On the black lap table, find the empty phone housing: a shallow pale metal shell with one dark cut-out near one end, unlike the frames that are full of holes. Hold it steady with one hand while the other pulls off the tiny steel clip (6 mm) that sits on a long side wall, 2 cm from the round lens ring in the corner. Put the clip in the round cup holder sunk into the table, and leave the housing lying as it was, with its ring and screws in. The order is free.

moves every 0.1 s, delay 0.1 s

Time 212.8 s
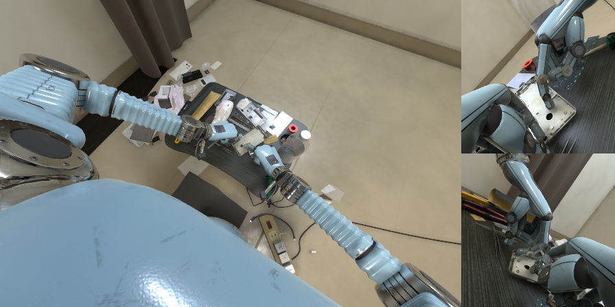C568 R520659308485598510465485592000t534619586i528647636m506563569r491558562l479558556e581592214 L495660325494600497408493462000t517425626i517394628m502433580r491437572l479439563e406563311

R505497489i503516493 Li498499502
R506501490i503514493 L499506500i498500502r499500500
R505504493i502508496
R502503496i501504498 Li499500502m500498501
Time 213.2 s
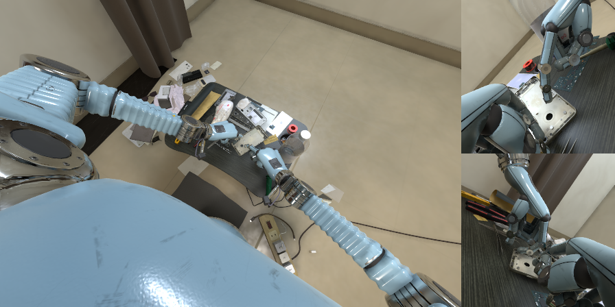C568 R522659304485598509465486592000t534619586i531664628m506563569r491558562l479558556e584590210 L495660325494600497408493462000t517425626i516394628m501434579r490437572l479439563e406563311

Li499501502
L498506500m500499501
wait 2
L497504500i500501501
L497502499i500502501
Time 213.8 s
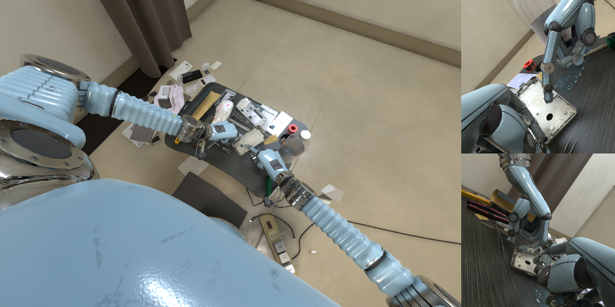C568 R522659303485598509465486592000t534619586i532667627m506563569r491558562l479558556e584590209 L495660325494600497408494462000t517425626i517395628m502434579r490437572l479439563e406563311

L497500499r499500500
L497497499
R499503501 L498494500i500504500
R498506501 L501492500i504503499
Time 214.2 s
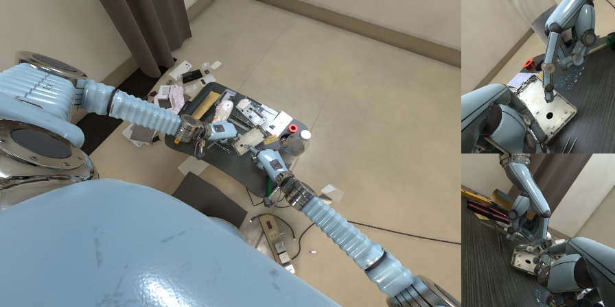C568 R522659303485598509465486592000t534619586i532667627m506563569r491558562l479558556e584590209 L494658325494600497408493462000t517425626i517394629m502434579r489437572l479439563e405562311

R498508500 L504494501500499499500i505503498
R498509500 L508496502500497497500i505502499
R499508500 L512496503499496495500m500498501
R500507499 L515495505499496494500i501500500
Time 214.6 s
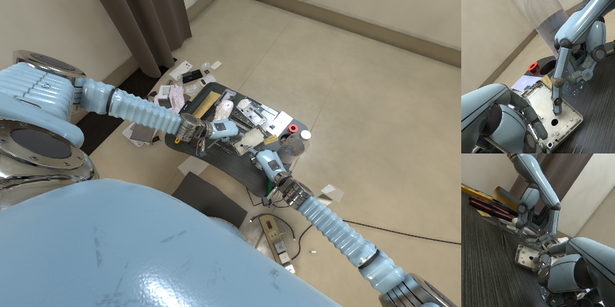C568 R521662304485598509464486592000t534619586i532667627m506563569r491558562l479558556e582592209 L497656326497600496409495459000t517425626i522396628m502433580r489437572l479439563e405561311

R501506498 L516496505500496494500i499500500
R501507497 L516496505500495494500i498500500m499499501
R501508497 L516497505499494493500i498500500
R501509497i499496502 L515497504499494492500i498500500
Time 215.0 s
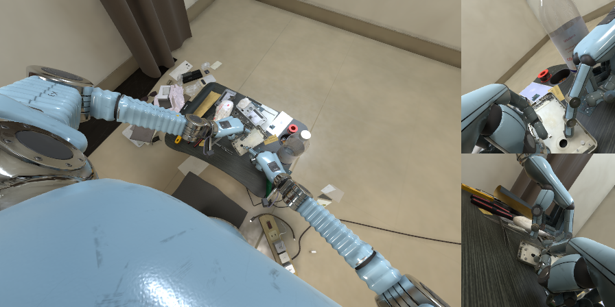C568 R522664303485598510465485592000t534619586i532670625m506563569r491558562l479558556e581593209 L505654328506600495412503453000t516425626i521396628m501431581r489437572l479439563e406567309

R501508497i499495503 L511499503500494493500
Ri499493504 L507501503500495494500
L504502502500497495500m500499501
L501502500500498497500
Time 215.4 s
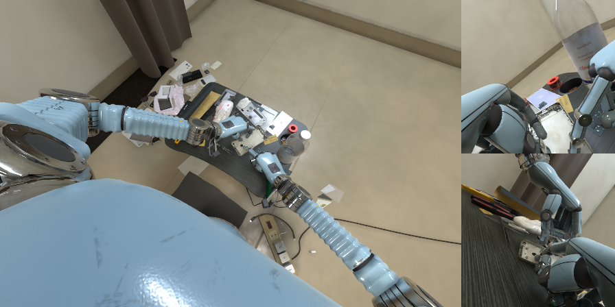C568 R522665303484598512465483592000t534619586i532671624m506563569r491558562l479558556e580594207 L509654329516599495416511446000t516425626i520395628m501432581r489437572l479439563e406574304

Ri499492505
hold
Ri499491506
hold
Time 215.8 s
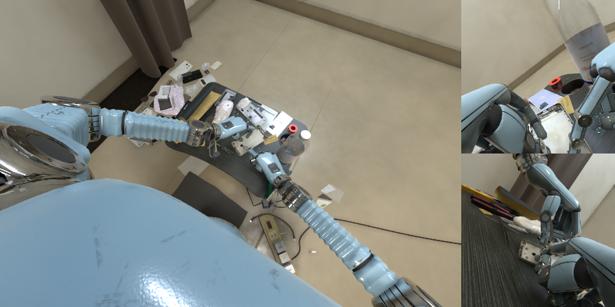C568 R522665303484598512465483592000t534619586i532671624m506563569r491558562l479558556e579594207 L510654329518598495417513445000t517425626i520395628m501432581r489437572l479439563e406577301

Ri499490507
Ri499488507
Ri499487508
L501499500
Ri498487507
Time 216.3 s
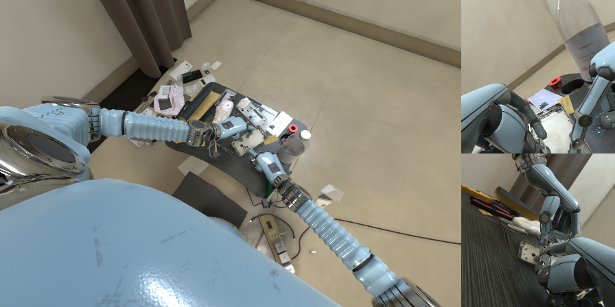C568 R522665303484598512465483592000t534619586i532670625m506563569r491558562l479558556e579594207 L510654329518598495417513445000t517425626i520395628m501432581r489437572l479439563e406577301

Ri498487507 Li499502500
Ri498486507
Lm500499501
R502508497i499486508 L500502498502500501500
R502510496 L500504496505502502500e501502499
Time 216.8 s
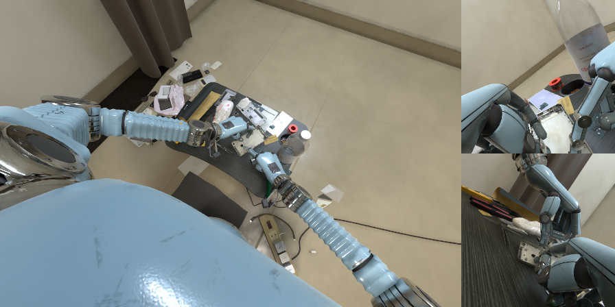C568 R522665303483598513465482592000t534619586i532668626m506563569r491558562l479558556e579594207 L510654329518598495417513445000t517425626i520395628m501432581r489437572l479439563e406576301

R502511495 L500506494506503504500
R502512495i498485508 L499507494507503504500
R502513495 L500507495505502503500
Ri498483509 L500507498503501502500
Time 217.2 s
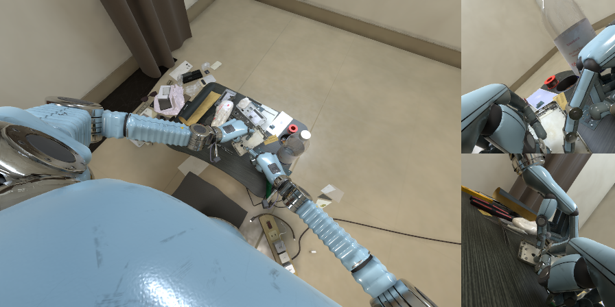C568 R522665303483598513465481592000t534619586i532669626m506563569r491558562l479558556e579595206 L510656327513599503415513449000t517425626i520395628m501432581r489437572l479439563e406578301

L500506500
Ri497482510 L500504500
Ri497481510
Ri497480510
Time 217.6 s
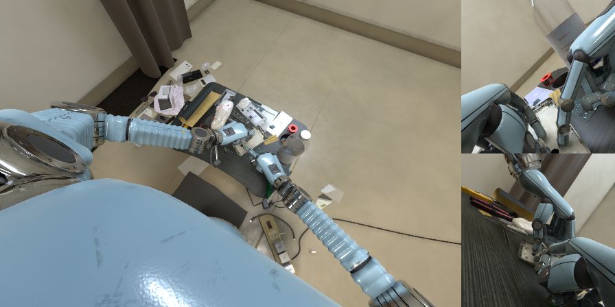C568 R522666303483597514465481592000t534619586i532670625m506563569r491558562l479558556e578595206 L509658327512599506414513451000t517425626i520395628m501432581r489437572l479439563e407580300

R502511496
Ri497479510
Ri497479510
L501500502500498501500
Ri497479510 L502500503499495502500
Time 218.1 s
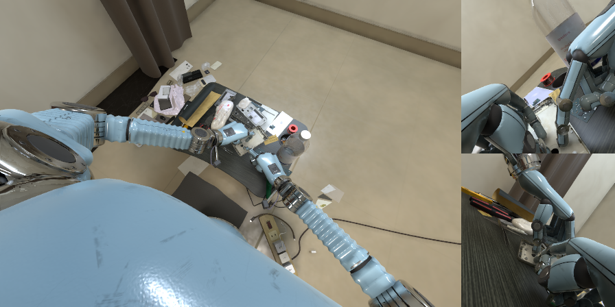C568 R522665303482597514465480592000t534619586i532668626m506563569r491558562l479558556e578595206 L509659327512599506414513450000t517425626i520395628m501432581r489437572l479439563e407580300

L502500502499494502500t500495500i498501499m501499501
L502501501499495502500
R502512495i497479511
L500501501500499500500t500502500
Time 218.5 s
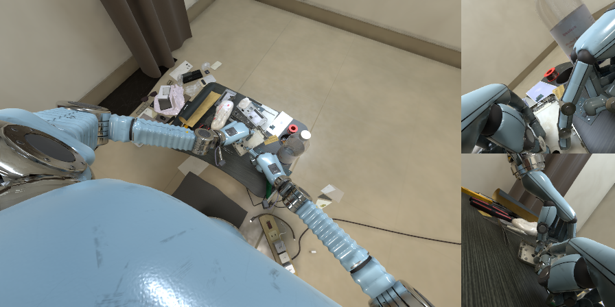C568 R522665303482597514465480592000t534619586i532668626m506563569r491558562l479558556e578595206 L510659328508600505418510444000t517422627i518394627m502432581r489437572l479439563e409580301

Ri497478511 L500501501t500502500
Lt500497499i499498500m501499501
Lt500502500r501500500
L500502500i499498500m502499501
Li499499500
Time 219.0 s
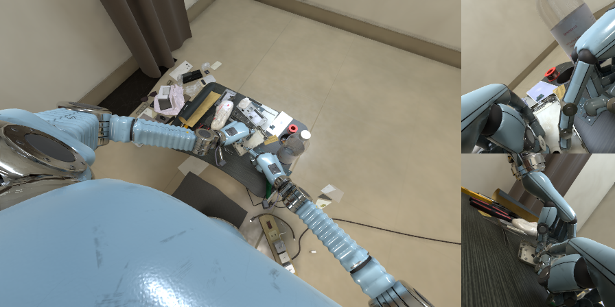C568 R524659301482597514465480592000t534619586i532668627m506563569r491558562l479558556e580589204 L512653326509599506418510443000t517422626i518392627m503431581r489437572l479439563e411575299

Ri497477511 Lt499497500i499499500
Lm501500500
hold
Lt500502499m501500500
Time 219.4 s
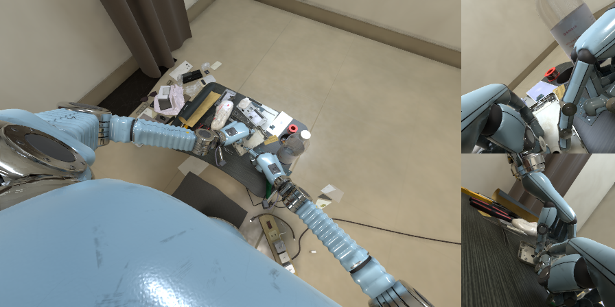C568 R524659301482597514465480592000t534619586i532668627m506563569r491558562l479558556e580589204 L512653326509599506418510443000t517423627i517390627m505431581r490437572l479439563e411575299

Ri497477510 Lt500495498i500499500
L500502501i500502500m501501499r500500498l501500498
Li500503500m502501496r500500496l501500496
hold
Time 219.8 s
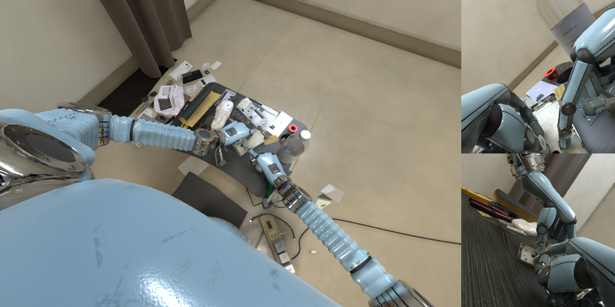C568 R523659302482597515465480592000t534619586i532666627m506563569r491558562l479558556e580589204 L512653326509599506418510443000t518420626i517390627m506431581r490437572l479439563e411575299

L499501500500500499500i500503500m501501496r500500496l501500496
L498501499501500496500t498497499r500500496l501500497
L498501499501500495500m501501496r500500496l501500497
L498501499501500496500r500500496l501500497
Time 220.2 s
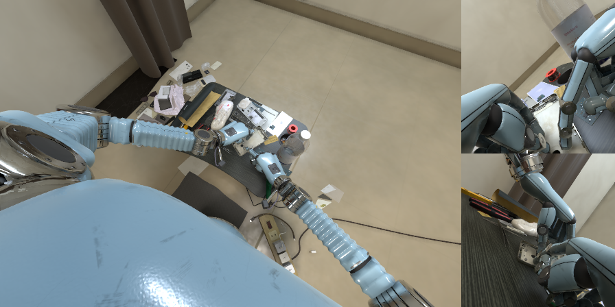C568 R522665304482597515465480592000t534619586i532666627m506563569r491558562l479558556e578595206 L510659328511599506419513443000t518419625i517393627m507430580r491438566l479439558e408582298

Ri498479510 L499501500501500497500m501501496r500500496l501500497
Li500502500l500499497
Lr499499498
Lm500501496r499498498
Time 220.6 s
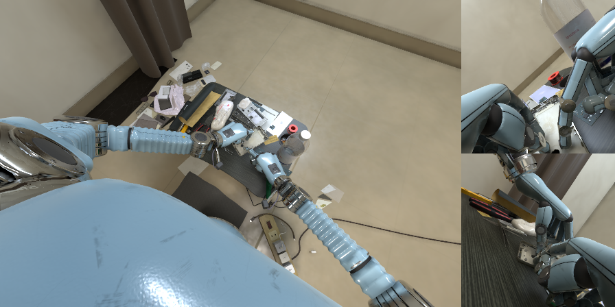C568 R522665304482597515465480592000t534619586i532666627m506563569r491558562l479558556e578595206 L510659328516598507419517444000t519418625i517394627m507429580r491438562l479439554e407584294

R500500500500500500500i497479510 Lt498497499
Ll501500499
Ri497484507 Lm501501496
Ri498486505
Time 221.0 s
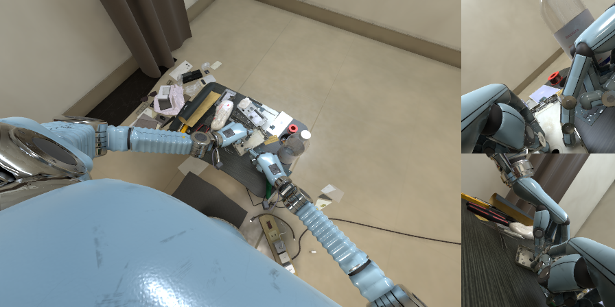C568 R521664304480596517466476591000t534619586i531656633m506563569r491558562l479558556e577596204 L510659328516598507419517444000t518418625i517394627m506428579r490436560l479438553e406584294

Ri498489504
Ri498491504 Lt498499500i499500500m500501496l500500499
Ri499494503 Li499499500r500500501l500500501
Ri499494502 Li499500500r501500502l500501502
Ri499497501 Lr501500503l500501503
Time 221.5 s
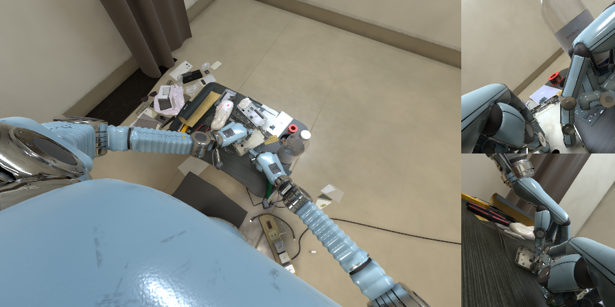C568 R521663304481597517465477591000t534619586i531655634m506563569r491558562l479558556e578595205 L510659328516598508419517444000t518418626i517394627m506427578r490437560l478438553e407584294

Ri499498501 Li500501500
Ri499498501 Lm501502497r500500502l501500501
Ri499499500
Ri499501500
Ri499502499
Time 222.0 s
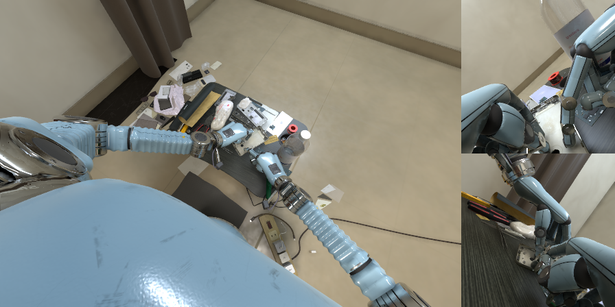C568 R521664304481597516465478591000t534619586i531658632m506563569r491558562l479558556e578595205 L510659328516598507419517444000t518418626i517394627m507428578r492437564l479439556e407584294

Ri499503499 Lr499500500
Ri500503498 Ll501500501
Ri500504498
Ri500504498
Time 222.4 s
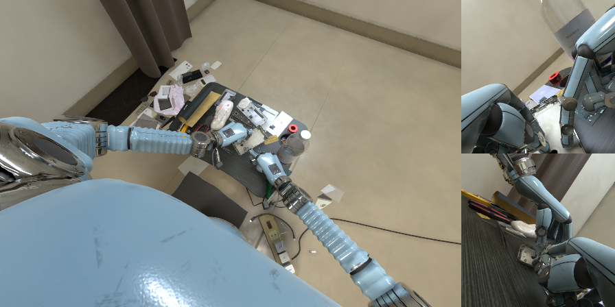C568 R522664303481597516465478591000t534619586i531663629m506563569r491558562l479558556e578595205 L510659328516598508419517444000t518417625i517394627m507428578r491437564l479439556e406584294

Ri500503498
hold
hold
hold
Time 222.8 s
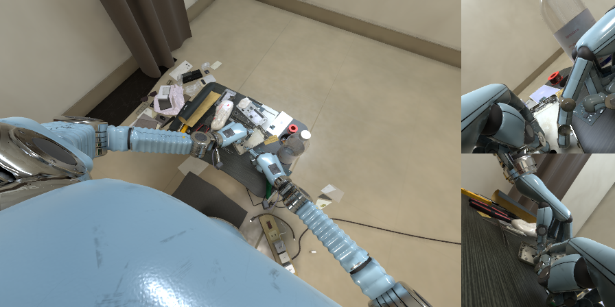C568 R522665303482597515465479591000t534619586i532668626m506563569r491558562l479558556e578595205 L510659328516598507419517444000t519417625i517394627m507428578r491437564l479439556e406584294

hold
Ri500499501
hold
hold
R500501500i500498501
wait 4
Ri500498501
hold
hold
Ri499498502
hold
Ri499497502
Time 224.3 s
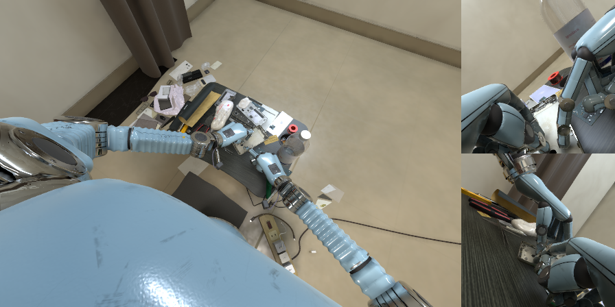C568 R522665303482597515465479591000t534619586i532667626m506563569r491558562l479558556e578595205 L510659328516598507419517444000t519417625i517394627m507428578r491437564l479439556e407584294

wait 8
Ri500497501
hold
hold
Ri500497502
hold
hold
hold
hold
Lt498499499m500502498
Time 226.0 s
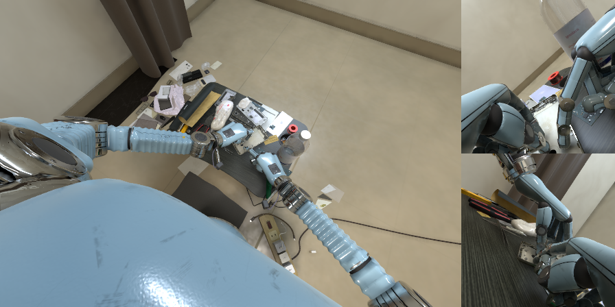C568 R522665303482597515465479591000t534619586i532667627m506563569r491558562l479558556e578595205 L510659328516598507419517444000t519417625i517394627m507428578r491437564l479439556e407584294

hold
hold
Ri499498502
hold
hold
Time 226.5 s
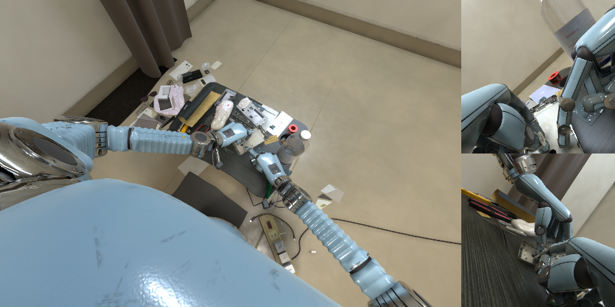C568 R522665303482597515465479591000t534619586i532667627m506563569r491558562l479558556e578595205 L510659328516598507419517444000t519417625i517394627m506429579r491437564l479439556e407584294

Ri499497502
hold
hold
hold
hold
Ri500498501
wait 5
Ri499497501
hold
hold
hold
hold
Ri500497502
hold
hold
hold
Ri500498502
hold
hold
hold
hold
